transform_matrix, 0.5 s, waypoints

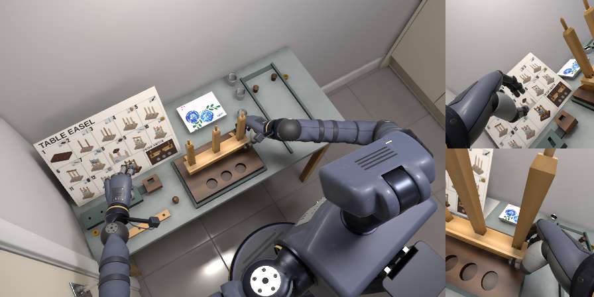R 477 -110 123, 11 41 -90, 98 -21 2, 42, tips 16 17 124, 20 73 126, 4 74 125, -13 68 122, -28 69 109. L 567 282 243, 40 -31 -87, -69 52 -50, 26, tips 15 -26 124, 24 -68 125, 7 -67 126, -10 -40 66, -21 -39 60. Base. Camera 105 339 1405, 28 -27 -92, -67 -74 1
right matrix: 0.182 0.977 0.109 0.477 0.887 -0.211 0.412 -0.110 0.425 0.021 -0.905 0.123; gripper: 0.042; thumb: 0.016 0.017 0.124; index: 0.020 0.073 0.126; middle: 0.004 0.074 0.125; ring: -0.013 0.068 0.122; little: -0.028 0.069 0.109
left matrix: -0.607 -0.689 0.397 0.567 -0.795 0.525 -0.305 0.282 0.002 -0.500 -0.866 0.243; gripper: 0.026; thumb: 0.015 -0.026 0.124; index: 0.024 -0.068 0.125; middle: 0.007 -0.067 0.126; ring: -0.010 -0.040 0.066; little: -0.021 -0.039 0.060
base: 0.000 0.000 0.000

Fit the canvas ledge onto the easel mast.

right matrix: 0.181 0.978 0.106 0.476 0.886 -0.209 0.414 -0.109 0.427 0.019 -0.904 0.121; gripper: 0.053; thumb: 0.016 0.010 0.124; index: 0.020 0.081 0.125; middle: 0.004 0.081 0.125; ring: -0.013 0.076 0.122; little: -0.028 0.078 0.109
left matrix: -0.607 -0.689 0.396 0.567 -0.795 0.525 -0.305 0.282 0.002 -0.500 -0.866 0.243; gripper: 0.027; index: 0.024 -0.068 0.126; middle: 0.007 -0.068 0.126
